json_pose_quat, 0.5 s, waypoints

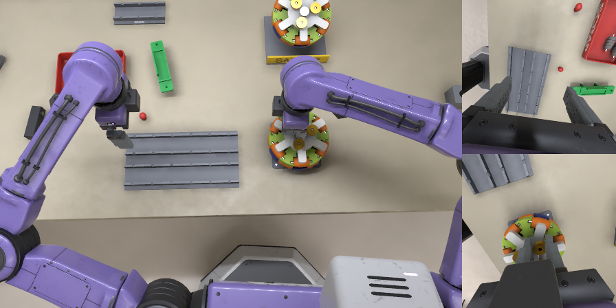R 476 16 98, 0 0 -100, 100 -2 0, 25. L 438 362 177, 0 0 -100, 100 8 0, 94. Base. Camera 142 132 963, 29 1 -96, 5 -100 0
{"right": {"position": [0.476, 0.016, 0.098], "rotation": [0.000, 0.713, 0.701, 0.001], "gripper": 0.025}, "left": {"position": [0.438, 0.362, 0.177], "rotation": [0.001, -0.680, -0.733, 0.002], "gripper": 0.094}, "base": [0.000, 0.000, 0.000]}

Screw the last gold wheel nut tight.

{"right": {"position": [0.483, 0.010, 0.098], "rotation": [0.000, 0.984, 0.177, 0.001], "gripper": 0.021}, "left": {"position": [0.437, 0.361, 0.177]}}
